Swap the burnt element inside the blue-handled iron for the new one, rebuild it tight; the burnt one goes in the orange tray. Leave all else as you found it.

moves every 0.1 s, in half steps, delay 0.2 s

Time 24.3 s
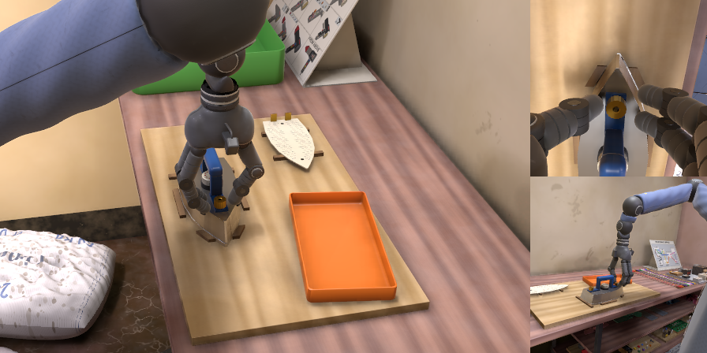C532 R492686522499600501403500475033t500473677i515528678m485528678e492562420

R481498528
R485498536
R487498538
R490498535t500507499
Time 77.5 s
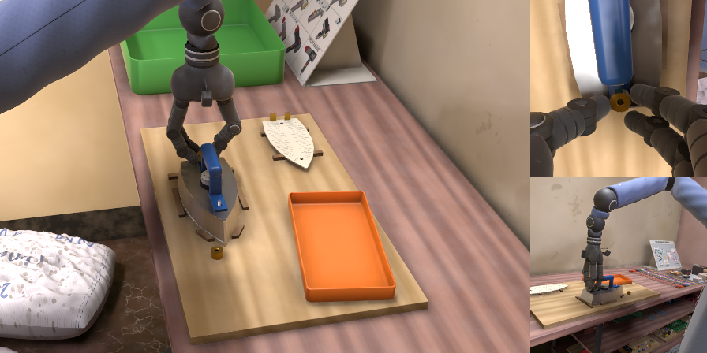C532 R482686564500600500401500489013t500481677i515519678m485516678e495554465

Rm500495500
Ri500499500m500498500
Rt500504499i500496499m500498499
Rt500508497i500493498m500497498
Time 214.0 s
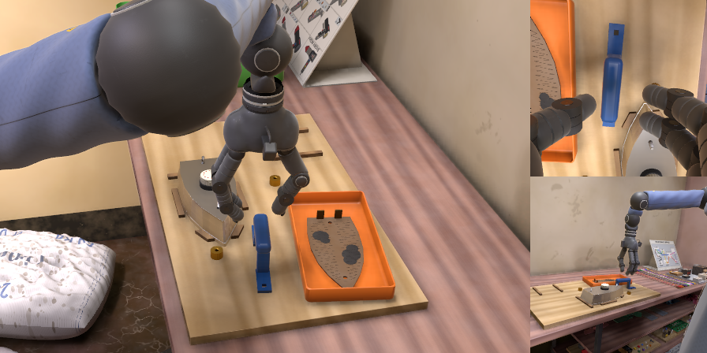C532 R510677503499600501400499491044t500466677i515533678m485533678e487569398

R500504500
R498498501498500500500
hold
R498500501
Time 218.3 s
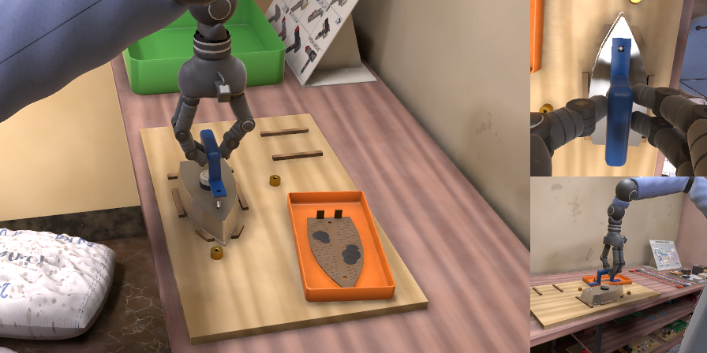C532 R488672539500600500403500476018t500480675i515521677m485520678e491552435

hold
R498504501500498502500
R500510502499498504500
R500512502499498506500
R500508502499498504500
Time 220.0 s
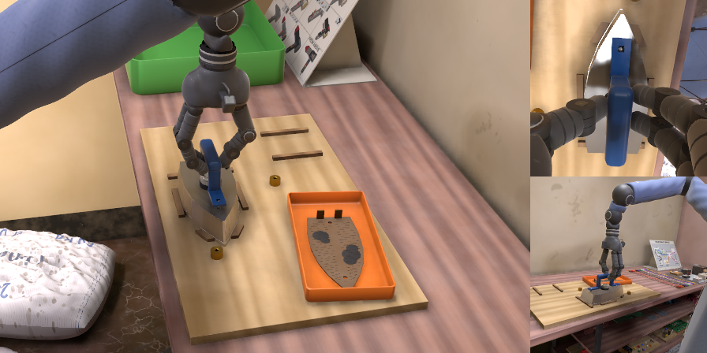C532 R489677540496600498403496474018t500480675i515521677m485520678e493555437

R498508501
hold
R498498501
hold
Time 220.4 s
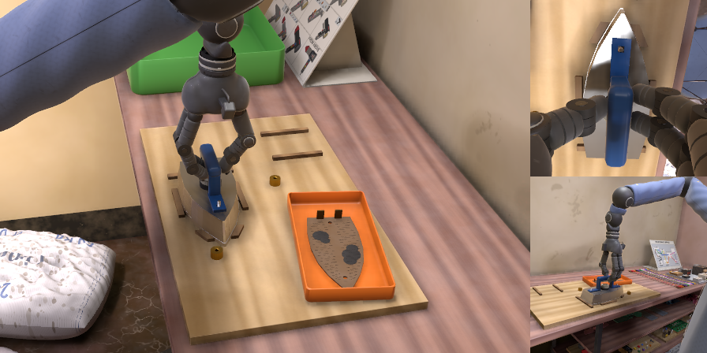C532 R489679539496600498403496474018t500480675i515521677m485520678e494557437

hold
hold
hold
hold
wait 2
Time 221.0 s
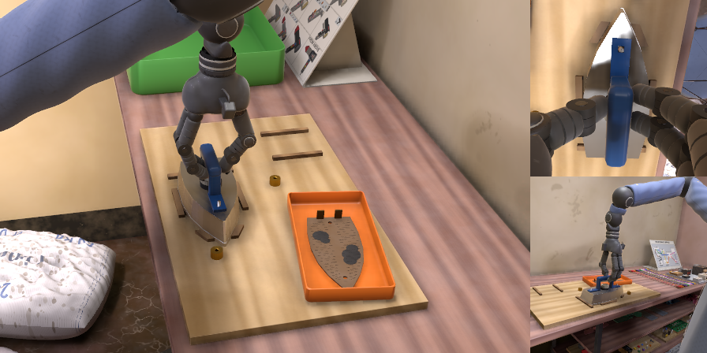C532 R489679540496600499403496474018t500480675i515521677m485520678e494557437

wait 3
Rt500527487i500476490m500475489
hold
hold
Rt500521491i500482493m500481493
Rt500507497i500494498m500493498
Rt500499500i500501500m500501500
R498496501t500498500i500502500m500502500
R498482501t500497500i500503500m500503500
R498464501t500497500i500504500m500504500
R504442509t500495500i500504500m500504500
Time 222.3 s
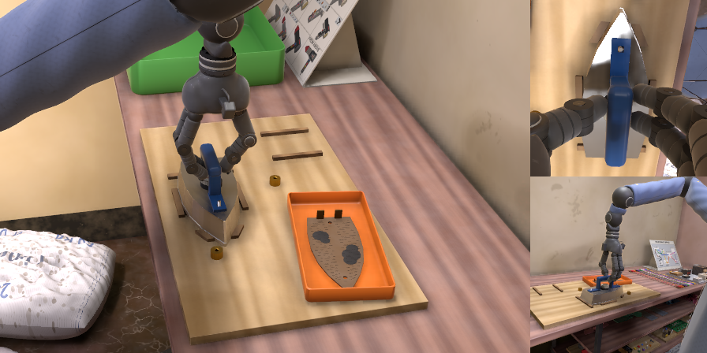C532 R489679540496600498403496474023t500477676i515523678m485523678e494556437

R518436519t500496501
R540462540500500498500t500497501m500502500e495484532
R560502558t500498501e512502554
R567534563500500498500e525520566
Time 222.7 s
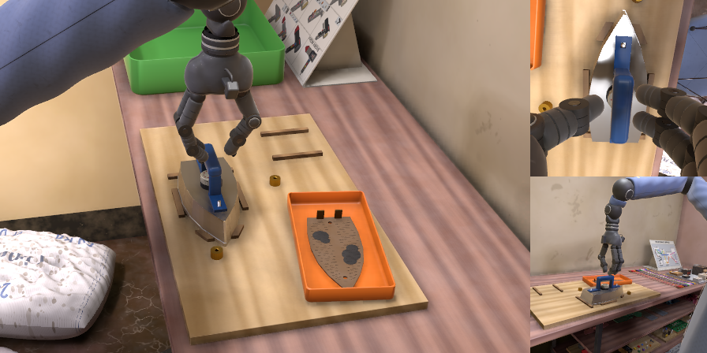C532 R491668542496600499403496474031t500473676i515527678m485527678e491552439

R564552558501502496500e531532561
R559560553
R556562550501502494500
R551564547
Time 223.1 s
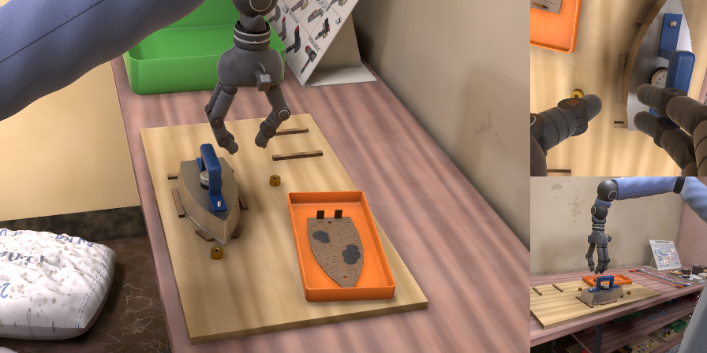C532 R504674553497600499403497474033t500471677i515527678m485527678e495555449

R545562544
R530552528503500497500e520534529
R513540513
R500520502
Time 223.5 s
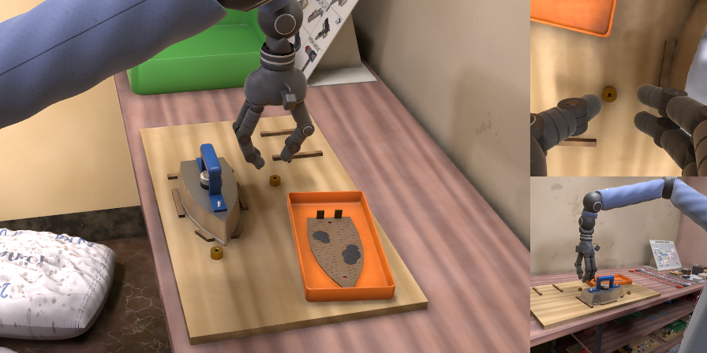C532 R515688563498600499403498475033t500471677i515527678m485527678e501563461

hold
hold
hold
hold
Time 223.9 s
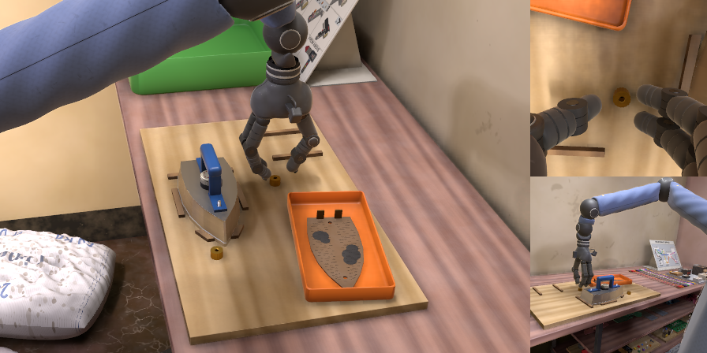C532 R517693565500600500403500475033t500471677i515527678m485527678e503566463

R498512501
R498526501
R498530501
R498522501
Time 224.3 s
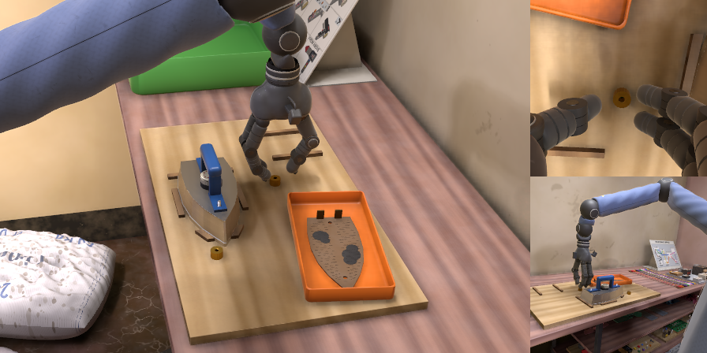C532 R517695565500600500403500475033t500471677i515527678m485527678e503567463

R496510501
hold
hold
Rt500501500
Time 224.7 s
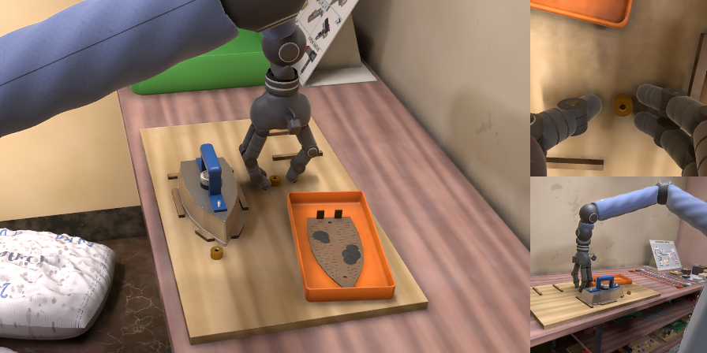C532 R517699565500600500403500475033t500471677i515527678m485527678e504570464

Rt500505500i500497500m500496500
Rt500506500i500496500m500495500
Ri500496500m500495500
Rt500506499i500496500m500495500
Rt500506499i500496500m500495500
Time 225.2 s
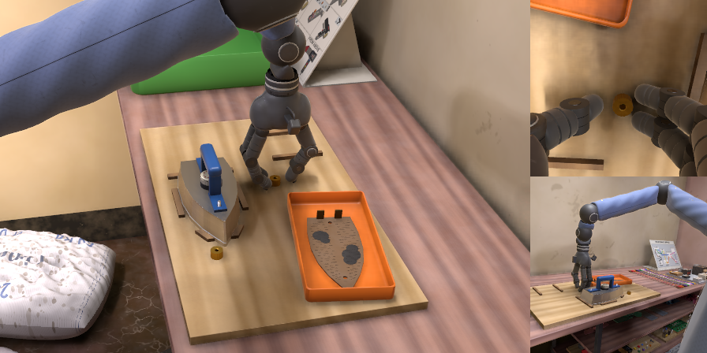C532 R517699565500600500403500475026t500474677i515524678m485523678e504570464

Rt500506499i500496500m500495500
Rt500505500i500496500m500495500
Rt500505500i500496500m500495500
Rt500504500i500496500m500495500
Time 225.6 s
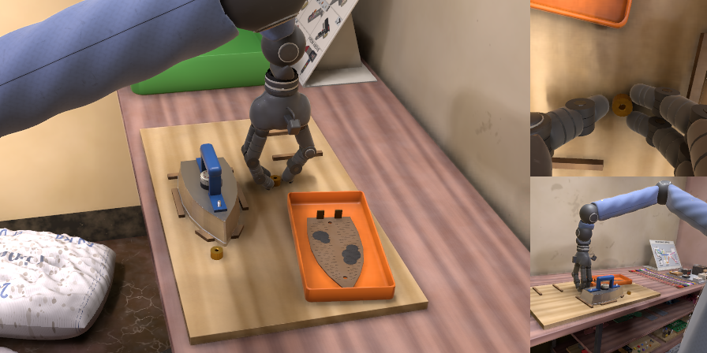C532 R517699565500600500403500475017t500480676i515520678m485519678e504570464

Rt500505500i500496500m500494500
Rt500500499i500496501m500499500
Rt500500499i500496500m500500499
Rt500503499i500499500m500496499
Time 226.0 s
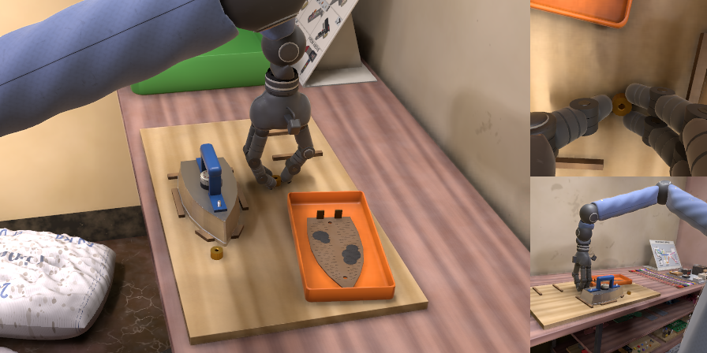C532 R517699565500600500403500475011t500482677i515516678m485515679e504570464

Rt500508498i500498498m500494498
Rt500512496i500495497m500491497
Rt500512496i500494497m500491497
hold
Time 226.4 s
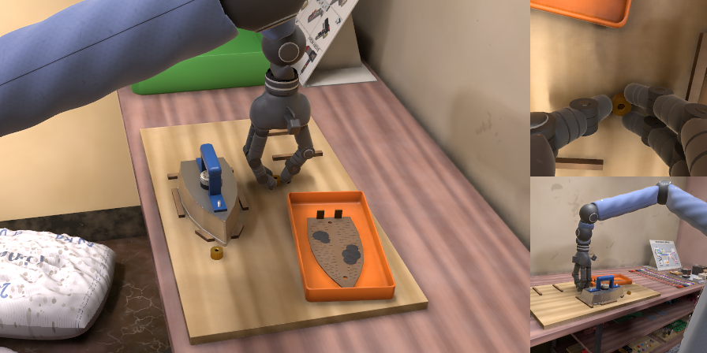C532 R517699565500600500403500475009t500483677i515515678m485514678e504570464

R498488501i500494498
R494472501
R479446501500502498500e483470492
R459428500
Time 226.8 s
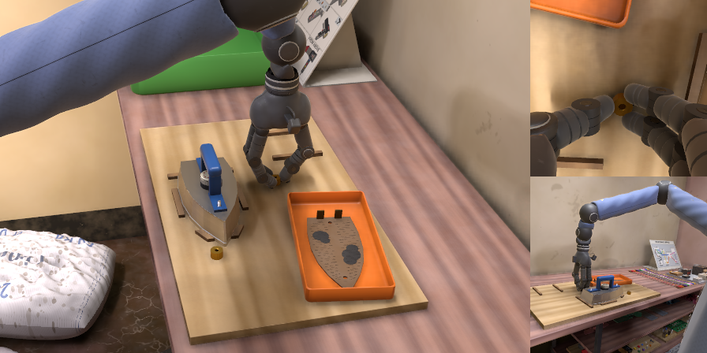C532 R517697565500600500403500475008t500484676i515515678m485514679e504569463

R438414500500502500500
R424414498500504502500
R416418499e472454489
R410428499498504501500e471454493
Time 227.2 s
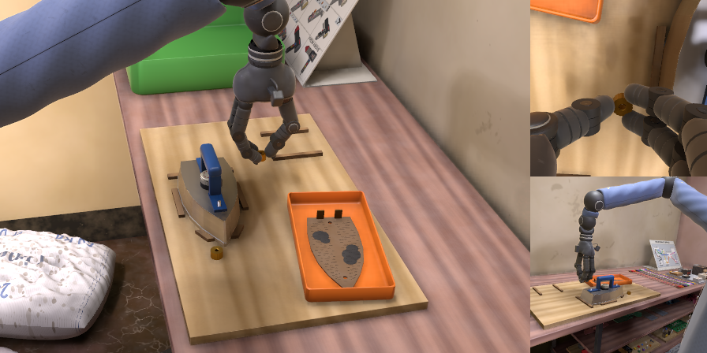C532 R506681564500600501403501477008t500484676i515515678m485514679e498559460

R401460501e482472500
R399494501e496494507
R426522499500502502500e508510510
R463532499
